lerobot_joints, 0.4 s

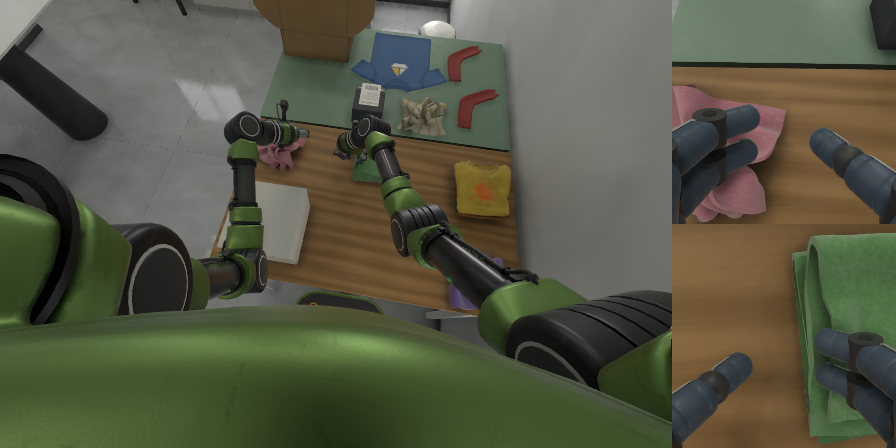R joints -21 33 51 35 -62 95, 671 41 42, 24 -4 -97, -1 -100 4, 37, tips 0 -28 145, 12 26 146, -12 26 147. L joints 11 8 101 48 -81 60, 655 233 182, 72 0 -69, -7 -100 -7, 30, tips 0 24 146, 12 -23 147, -12 -23 147. Torso joints 672. Base. Camera 90 9 871, 35 5 -93, 15 -99 0
{"right_j1.pos": -20.6, "right_j2.pos": 32.6, "right_j3.pos": 51.1, "right_j4.pos": 34.9, "right_j5.pos": -61.6, "right_j6.pos": 94.6, "right_grip.pos": 30, "right_thumb_x.pos": 0.0, "right_thumb_y.pos": -27.9, "right_thumb_z.pos": 145.2, "right_index_x.pos": 11.5, "right_index_y.pos": 26.4, "right_index_z.pos": 146.3, "right_middle_x.pos": -11.5, "right_middle_y.pos": 26.4, "right_middle_z.pos": 146.7, "left_j1.pos": 11.3, "left_j2.pos": 7.9, "left_j3.pos": 101.2, "left_j4.pos": 47.6, "left_j5.pos": -80.5, "left_j6.pos": 60.2, "left_grip.pos": 24, "left_thumb_x.pos": 0.0, "left_thumb_y.pos": 24.3, "left_thumb_z.pos": 145.6, "left_index_x.pos": 11.5, "left_index_y.pos": -22.8, "left_index_z.pos": 146.6, "left_middle_x.pos": -11.5, "left_middle_y.pos": -23.1, "left_middle_z.pos": 146.6, "t1.pos": 671.8, "forward.pos": 0.0, "left.pos": 0.0, "turn_left.pos": 0.0}

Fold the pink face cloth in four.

{"right_j1.pos": -21.9, "right_j2.pos": 33.2, "right_j3.pos": 51.7, "right_j4.pos": 34.0, "right_j5.pos": -61.8, "right_j6.pos": 96.6, "right_grip.pos": 30, "right_thumb_x.pos": 0.0, "right_thumb_y.pos": -27.6, "right_thumb_z.pos": 144.6, "right_index_x.pos": 11.5, "right_index_y.pos": 26.8, "right_index_z.pos": 146.4, "right_middle_x.pos": -11.5, "right_middle_y.pos": 26.0, "right_middle_z.pos": 146.2, "left_j1.pos": 11.3, "left_j2.pos": 7.9, "left_j3.pos": 101.2, "left_j4.pos": 47.6, "left_j5.pos": -80.5, "left_j6.pos": 60.2, "left_grip.pos": 24, "left_thumb_x.pos": 0.0, "left_thumb_y.pos": 24.4, "left_thumb_z.pos": 145.6, "left_index_x.pos": 11.5, "left_index_y.pos": -23.5, "left_index_z.pos": 146.6, "left_middle_x.pos": -11.5, "left_middle_y.pos": -23.2, "left_middle_z.pos": 146.5, "t1.pos": 671.8, "forward.pos": -0.2, "left.pos": -0.1, "turn_left.pos": 0.0}
